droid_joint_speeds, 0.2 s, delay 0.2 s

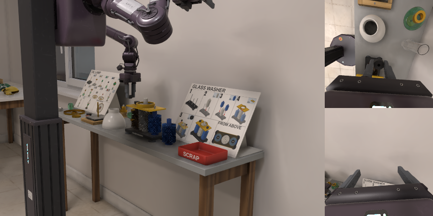R joints -12 66 51 144 -66 -16 -74, 474 -280 1358, 92 23 -32, 26 -96 5, 110. L joints 81 43 -110 92 -65 -7 50, 469 223 926, 0 0 -100, 100 4 0, 28. Torso joints 874. Base. Camera -641 -1403 1221, 62 76 -18, 77 -63 1

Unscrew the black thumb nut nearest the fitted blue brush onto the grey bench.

[0.01, 0.02, 0.01, 0.01, -0.02, 0.01, 0.03, 0.00, -0.40, -0.37, -0.23, -0.67, 0.52, 0.06, -0.22, 0.83, -0.005, 0.000, 0.000, 0.00]
